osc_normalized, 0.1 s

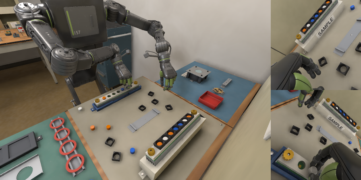R 347 94 58, 0 0 -100, 100 -1 0, 12, tips 15 34 124, 23 61 125, 6 61 125, -11 43 56, -22 42 51. L 528 231 86, 0 0 -100, -94 35 0, 25, tips 14 -27 125, 23 -67 125, 6 -67 125, -10 -41 66, -21 -39 59. Base. Camera 870 -289 520, -60 52 -61, 65 76 1

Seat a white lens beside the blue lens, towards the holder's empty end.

[-0.001, 0.000, -0.008, 0.000, 0.000, 0.000, 1.00, -0.003, -0.035, 0.009, 0.003, 0.022, 0.006, 0.000, 0.019, 0.006, 0.000, 0.000, 0.000, 0.000, 0.000, 0.000, 0.000, 0.000, 0.000, 0.000, 0.000, 0.000, 0.47, 0.000, 0.000, 0.000, 0.000, 0.000, 0.000, 0.000, 0.000, 0.000, 0.000, 0.000, 0.000, 0.000, 0.000, 0.000, 0.000, 0.000, 0.000]
